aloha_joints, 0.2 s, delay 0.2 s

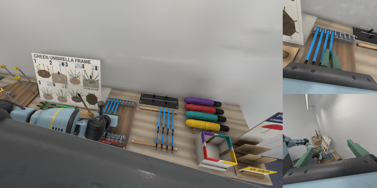R joints 53 48 1 113 -63 68 -28, 434 -236 539, 31 95 -7, 95 -31 4, 110. L joints 62 56 -99 119 -8 -67 -79, 432 261 47, 76 5 -64, 7 -100 0, 7. Torso joints 498. Base. Head 14 49. Camera 115 19 639, 63 16 -76, 25 -97 0
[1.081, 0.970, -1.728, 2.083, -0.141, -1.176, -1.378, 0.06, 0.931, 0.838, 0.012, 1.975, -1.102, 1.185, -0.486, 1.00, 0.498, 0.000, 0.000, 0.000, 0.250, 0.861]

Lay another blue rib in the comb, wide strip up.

[1.096, 0.981, -1.721, 2.114, -0.119, -1.190, -1.399, 0.20, 0.931, 0.838, 0.013, 1.975, -1.101, 1.185, -0.486, 1.00, 0.498, 0.000, 0.000, 0.000, 0.249, 0.859]
